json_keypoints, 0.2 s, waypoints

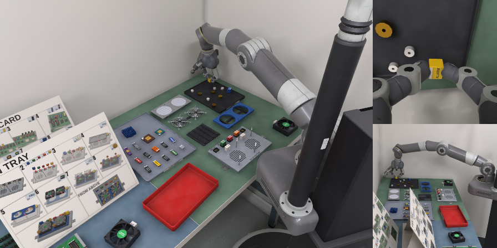R 852 92 57, 17 -16 -97, 91 41 9, 11, tips 0 -17 175, 30 112 167, 0 17 177, -30 111 168. Base. Camera -482 576 885, 75 -19 -63, -27 -96 -3
{"arm": {"points": [832.0, 110.8, 173.9, 837.7, 85.6, 55.7, 865.9, 98.3, 58.4], "thumb": [0.0, -17.0, 175.3], "index": [30.3, 112.1, 166.9], "middle": [0.0, 17.4, 177.2], "ring": [-30.3, 110.9, 167.9]}, "base": [0.0, 0.0, 0.000]}

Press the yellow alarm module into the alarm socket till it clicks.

{"arm": {"points": [810.5, 113.5, 186.0, 816.5, 88.8, 68.3, 836.4, 93.6, 70.1], "thumb": [0.0, 6.8, 163.7], "index": [30.3, 104.0, 171.8], "middle": [0.0, -19.5, 157.4], "ring": [-30.3, 103.2, 172.5]}}
